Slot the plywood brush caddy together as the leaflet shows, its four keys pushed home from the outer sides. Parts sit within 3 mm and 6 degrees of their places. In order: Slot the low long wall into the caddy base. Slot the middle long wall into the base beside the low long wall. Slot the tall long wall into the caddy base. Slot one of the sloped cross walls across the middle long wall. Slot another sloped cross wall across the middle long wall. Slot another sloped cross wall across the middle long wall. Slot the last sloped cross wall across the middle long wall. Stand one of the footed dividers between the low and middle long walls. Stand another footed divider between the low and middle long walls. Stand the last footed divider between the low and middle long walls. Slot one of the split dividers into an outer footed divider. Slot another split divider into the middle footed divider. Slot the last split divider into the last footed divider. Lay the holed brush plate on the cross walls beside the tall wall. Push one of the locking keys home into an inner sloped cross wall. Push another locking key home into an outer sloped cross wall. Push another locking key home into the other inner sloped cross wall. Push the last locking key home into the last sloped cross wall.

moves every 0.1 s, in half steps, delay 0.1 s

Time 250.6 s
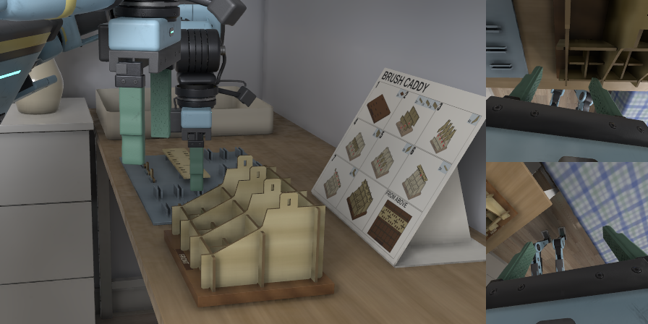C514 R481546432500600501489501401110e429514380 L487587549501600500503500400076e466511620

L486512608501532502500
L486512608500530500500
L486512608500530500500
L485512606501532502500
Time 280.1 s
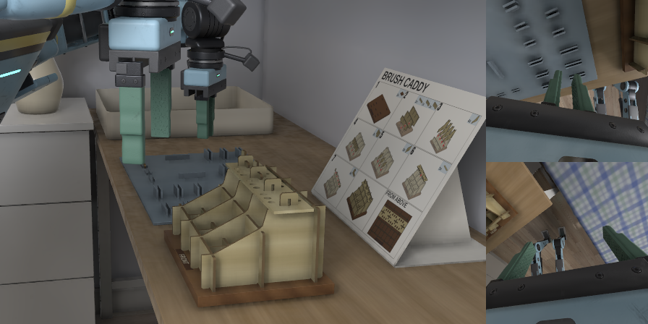C514 R481546432500600501489501401110e429514380 L487577594501600501480501402018e433527650

L473514555500462500500
L474514554500462500500
L473514552502462499500
L472512553502462499500
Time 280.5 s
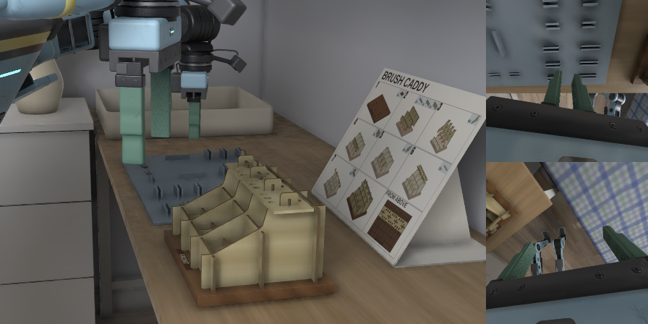C514 R481546432500600501489501401110e429514380 L482580605500600501505501400018e424532654

L472512553500462500500
L474514554500462500500
L474514554500462500500
L472514553500462500500
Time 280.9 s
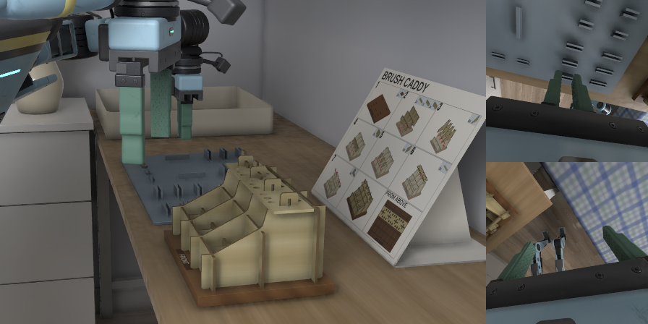C514 R481546432500600501489501401110e429514380 L476583616500600501534501406018e412538657

L472512553500462500500
L474512554502462499500
L473514552502462499500
L472514553500462500500
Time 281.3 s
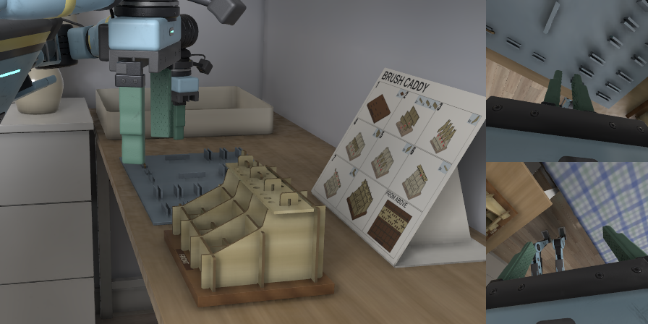C514 R481546432500600501489501401110e429514380 L471586628500600500559500419018e401543657

L473514555500462500500
L473512555500462500500
L474512554500462500500
L473514552503462501500
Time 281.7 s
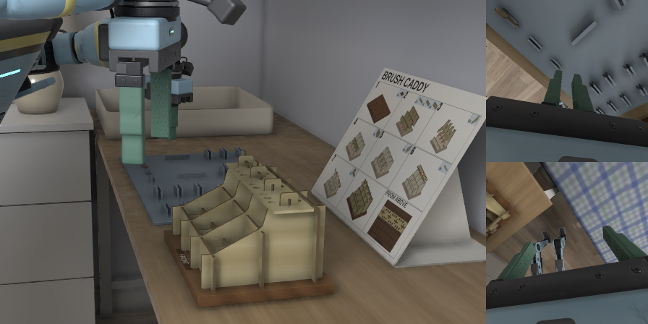C514 R481546432500600501489501401110e429514380 L464589641500600500582500443018e389547656

L473514552503462501500
L472512553500462500500
L472512553500462500500e467516491
L473514555502462499500e476516491
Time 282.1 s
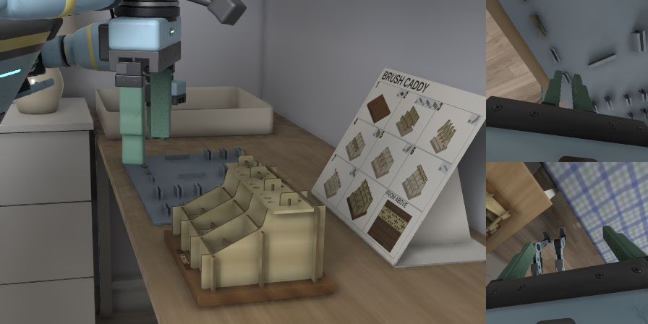C514 R481546432500600501489501401110e429514380 L459592651500600500594500465018e384548655

L474514554502462499500e476514491
L473514552500462500500
L473514552500462500500
L476518549502462499500
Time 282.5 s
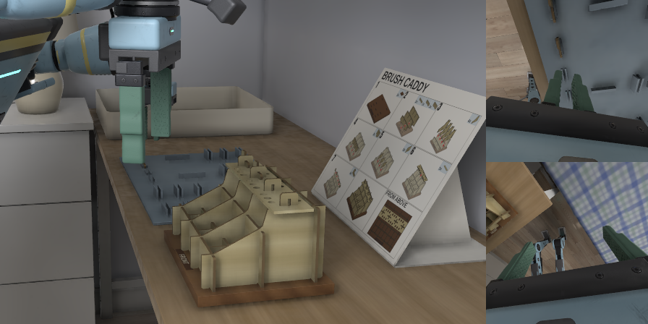C514 R481546432500600501489501401110e429514380 L454595663500600500600500493018e378551653

L479522541502464499500
L486530526502468499500
L494532511502472499500e496508497
L499522503500484500500e499508498
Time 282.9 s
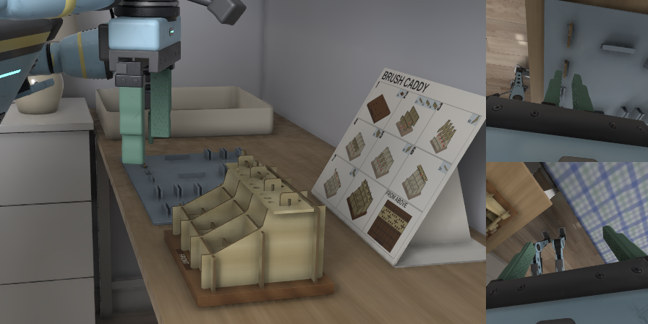C514 R481546432500600501489501401110e429514380 L449600672500600500598499520018e375551652

Le502506499
hold
hold
L496512502
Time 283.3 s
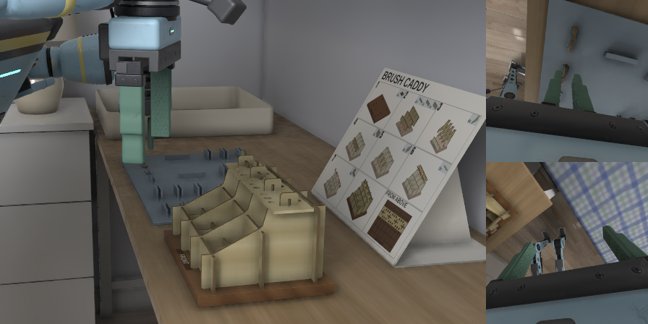C514 R481546432500600501489501401110e429514380 L449603672500600500596500527018e375553652

L493524503502500499500
L494530505
L497528504
L500520500
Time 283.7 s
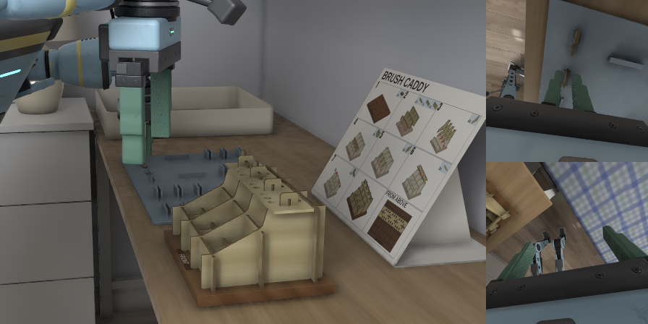C514 R481546432500600501489501401110e429514380 L448607673501600501596499527018e374553651

L500512500
L500504500
hold
L500500500500500500482
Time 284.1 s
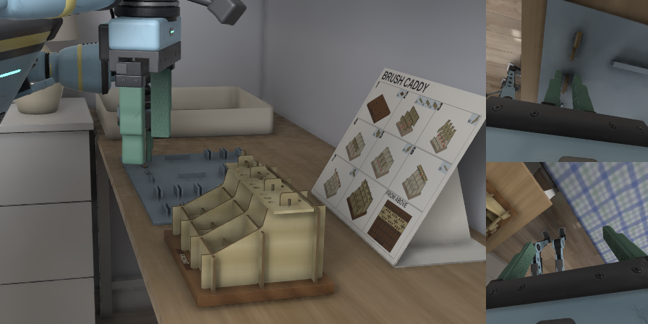C514 R481546432500600501489501401110e429514380 L448610673501600501596499527018e374553651

L500500500
hold
hold
hold
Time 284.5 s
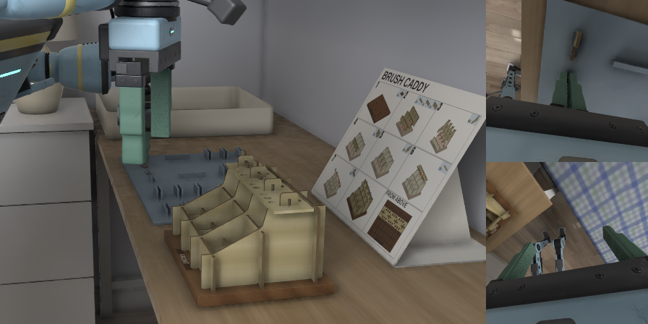C514 R481546432500600501489501401110e429514380 L448610673501600501596499527003e374553651

hold
L500472500e500502500
L501448497500502500500e503500501
L502452495500516500500
L505470491500530500500
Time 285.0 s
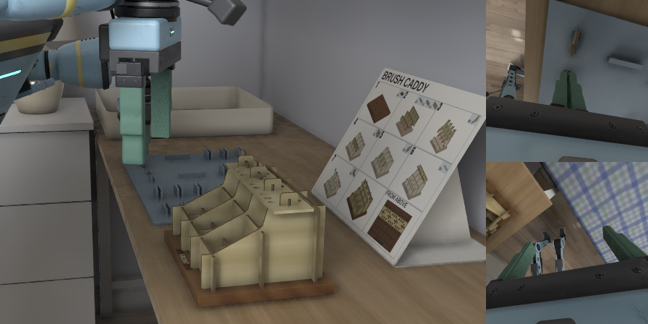C514 R481546432500600501489501401110e429514380 L448604673501600501596499527003e374553651

L513478472498538501500
L524480451498540501500
L531480433500540500500e519496507
L533480423500538500500e526498508
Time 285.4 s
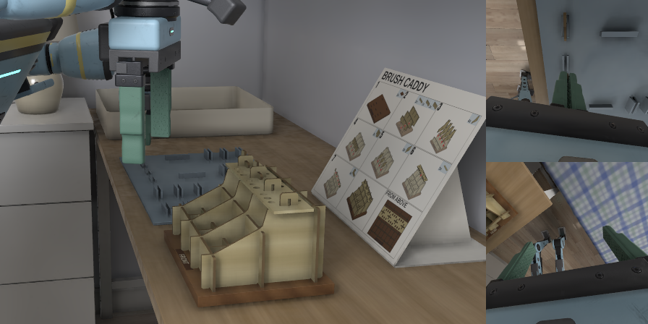C514 R481546432500600501489501401110e429514381 L451598667501600501600499501003e375551652

L537480419498538501500e534496511
L537480419498538501500
L537480419498538501500
L535480420498538501500
